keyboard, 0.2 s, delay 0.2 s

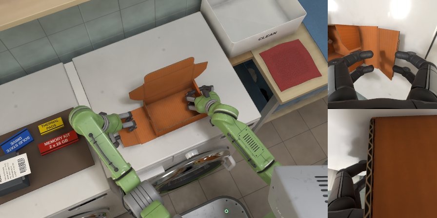R 132 1255 565, -30 70 65, -91 -1 -41, 7, tips 19 -13 128, 18 10 125, -18 8 130, -18 -13 130. L -141 1235 412, 41 89 18, -81 45 -37, 43, tips 18 33 131, 18 -26 130, -18 -27 129, -18 32 130. Base. Camera 1274, 0 93 37, 100 0 0

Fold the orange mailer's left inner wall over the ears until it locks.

R> x2 L> d5 r9 w2 i3 l5 x2 index 0 1 0 middle 0 2 0 ring 0 -1 0
